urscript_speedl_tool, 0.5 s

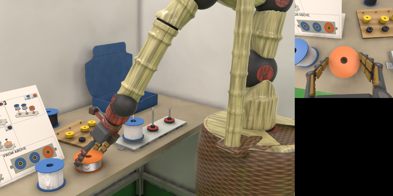R -205 557 1049, -49 82 29, 51 0 86, 102. Base. Camera 596, 0 30 95, 100 -1 0

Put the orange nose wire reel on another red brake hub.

speedl(in_tool([0.065, 0.050, -0.103, -0.04, 0.00, 0.06]), a=5)
rq_move(79)
set_base([0.000, 0.000, 0.000])
